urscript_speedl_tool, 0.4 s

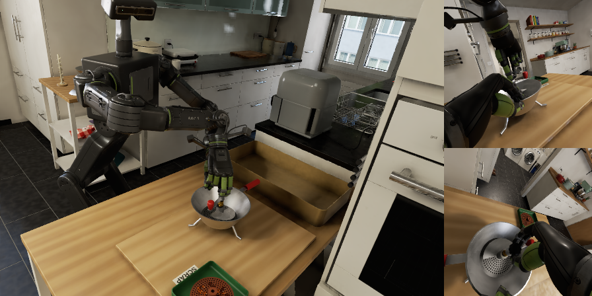R 59 552 792, -1 100 1, 23 1 -97, 22, tips 14 28 124, 24 66 125, 6 65 124, -10 42 56, -22 42 51. L 11 601 875, -18 70 -69, -42 58 69, 0, tips 15 -41 124, 23 -54 125, 7 -52 125, -10 -43 56, -22 -42 50. Base. Camera 1527, 5 45 89, 99 -10 0

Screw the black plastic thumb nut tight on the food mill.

speedl(in_tool([0.002, -0.001, 0.000, -0.01, -0.01, 1.97]), a=5) # right
rq_move(236) # right
set_thumb([0.000, 0.000, 0.000]) # right
set_index([0.000, 0.000, 0.000]) # right
set_middle([0.000, 0.000, 0.000]) # right
set_ring([0.000, 0.000, 0.000]) # right
set_little([0.000, 0.000, 0.000]) # right
speedl(in_tool([0.000, 0.000, 0.000, 0.00, 0.00, 0.00]), a=5) # left
rq_move(255) # left
set_thumb([0.000, 0.000, 0.000]) # left
set_index([0.000, 0.000, 0.000]) # left
set_middle([0.000, 0.009, -0.007]) # left
set_ring([0.000, 0.000, 0.000]) # left
set_little([0.000, 0.000, 0.000]) # left
set_base([0.000, 0.000, 0.000])
